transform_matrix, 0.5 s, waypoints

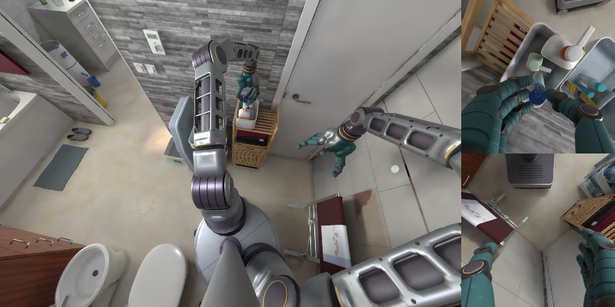R 647 85 1119, 0 0 -100, 0 100 0, 202, tips 0 -119 232, 37 116 235, 0 116 235, -37 116 235. L 636 764 1033, -1 0 -100, -98 18 1, 36, tips 0 32 231, 37 -24 233, 0 -32 235, -37 -24 233. Camera 13 58 1923, 25 37 -89, 83 -56 0
right matrix: -1.000 0.000 -0.002 0.647 0.000 1.000 -0.002 0.085 0.002 -0.002 -1.000 1.119; gripper: 0.202; thumb: 0.000 -0.119 0.232; index: 0.037 0.116 0.235; middle: 0.000 0.116 0.235; ring: -0.037 0.116 0.235
left matrix: -0.181 -0.983 -0.007 0.636 -0.983 0.181 -0.002 0.764 0.003 0.007 -1.000 1.033; gripper: 0.036; thumb: 0.000 0.032 0.231; index: 0.037 -0.024 0.233; middle: 0.000 -0.032 0.235; ring: -0.037 -0.024 0.233

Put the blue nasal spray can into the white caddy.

left matrix: -0.181 -0.983 -0.007 0.636 -0.983 0.181 -0.002 0.764 0.003 0.006 -1.000 1.034; gripper: 0.038; thumb: 0.000 0.033 0.232; middle: 0.000 -0.034 0.235
